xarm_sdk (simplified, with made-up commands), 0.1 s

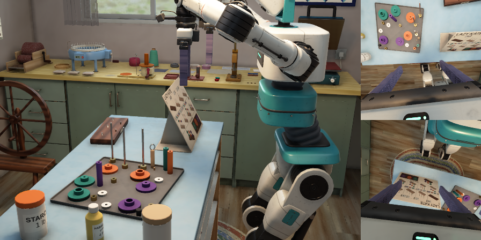R 333 -167 1110, 0 0 -100, 0 100 0, 128. L 410 163 1101, 0 0 -100, 0 -100 0, 128. Base. Camera 319 1550 1419, 7 -94 -32, -100 -8 1
right.set_servo_cartesian([333.2, -167.1, 1110.4, -180.0, -0.2, -180.0])
right.set_gripper_position(850)
left.set_servo_cartesian([409.8, 162.6, 1101.3, 179.9, 0.0, 0.1])
left.set_gripper_position(850)
base.move(0.0, 0.0, 0.0)

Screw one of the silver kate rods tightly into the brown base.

right.set_servo_cartesian([333.0, -167.0, 1110.5, -180.0, 0.0, -180.0])
left.set_servo_cartesian([409.6, 162.6, 1101.3, 180.0, 0.0, 0.1])
base.move(0.0, 0.0, 7.4)
